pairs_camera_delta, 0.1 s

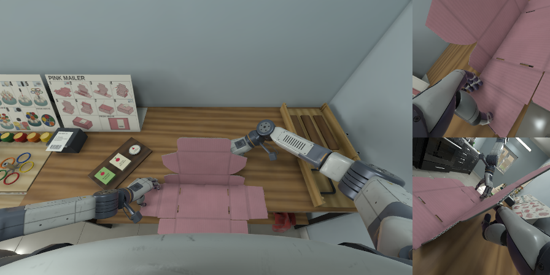R 98 111 748, -26 62 74, -93 6 -37, 0, tips 26 83 87, 27 146 94, 6 40 64, -10 38 58, -21 38 54. L -239 251 718, 3 59 81, -51 70 -50, 66, tips 15 -6 124, 21 -89 125, 4 -84 124, -12 -87 122, -28 -89 109. Base. Head 0 54. Camera 1526, 0 -58 -81

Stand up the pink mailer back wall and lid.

R: position x=-32 y=+19 z=-16 rotation rx=+1.0 ry=+3.1 rz=-3.4 thumb thumb_x=+1 thumb_y=+0 thumb_z=+0 index index_x=+1 index_y=+3 index_z=-5 middle middle_x=+0 middle_y=+0 middle_z=+1 ring ring_x=+0 ring_y=+0 ring_z=+0 little little_x=+1 little_y=+0 little_z=+0 | L: position x=-2 y=+10 z=+8 rotation rx=-1.0 ry=-0.1 rz=+0.0 grip=+2 thumb thumb_x=+1 thumb_y=-1 thumb_z=+0 index index_x=+0 index_y=+2 index_z=+0 middle middle_x=+0 middle_y=-8 middle_z=+3 ring ring_x=+0 ring_y=+0 ring_z=+0 little little_x=+0 little_y=+0 little_z=+0 | base forward=+0 left=+0 turn_left=+0.0 | head pan=-0.2 tilt=+0.0
